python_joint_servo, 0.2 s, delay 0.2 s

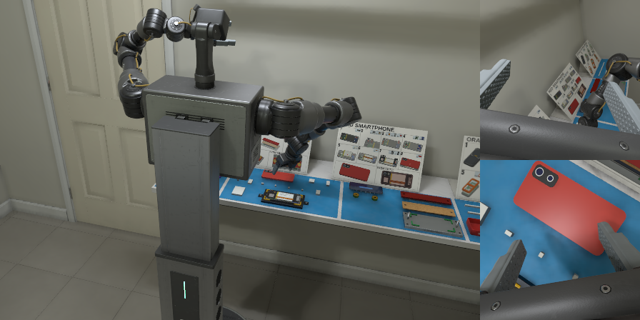R joints 81 33 -124 91 -22 -13 -83, 582 -194 77, 34 34 -88, 71 -70 0, 85. L joints 104 35 -38 137 -64 -14 -62, 406 28 735, 46 -88 -7, -82 -39 -42, 110. Torso joints 862. Base. Camera -1124 -441 1033, 85 23 -47, 28 -96 3
right.servo_j([1.416, 0.582, -2.173, 1.589, -0.387, -0.222, -1.454])
right.gripper.move(0.085)
left.servo_j([1.815, 0.603, -0.667, 2.395, -1.124, -0.242, -1.085])
left.gripper.move(0.110)
torso.move(0.862)
base.move(0.000, 0.000, 0.000)

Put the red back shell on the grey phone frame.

right.servo_j([1.408, 0.539, -2.156, 1.419, -0.382, 0.057, -1.769])
left.servo_j([1.815, 0.605, -0.665, 2.392, -1.124, -0.238, -1.087])
torso.move(0.861)
